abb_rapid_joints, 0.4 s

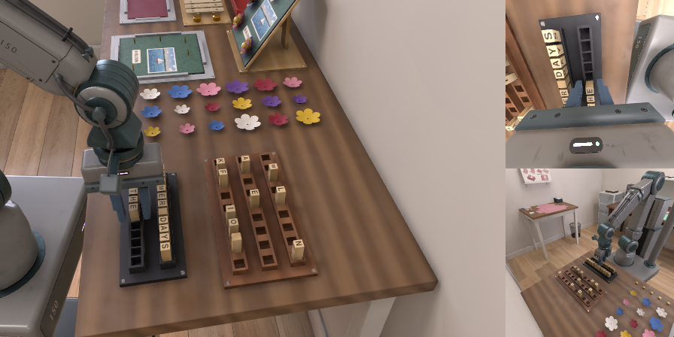R joints 13 -11 15 142 4 49 -101, 315 17 42, 1 -1 -100, -98 -19 -1, 28. Torso joints 315. Camera 495 -490 611, 1 73 -68, 100 1 3
MoveAbsJ [12.7,-11.4,15.1,142.0,3.5,48.7,-101.3], vmax, fine, tool0;
g_MoveTo 27.9;
Set_torso [315.4];

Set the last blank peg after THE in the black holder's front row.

MoveAbsJ [12.7,-13.4,13.9,137.6,3.6,55.1,-102.2], vmax, fine, tool0;
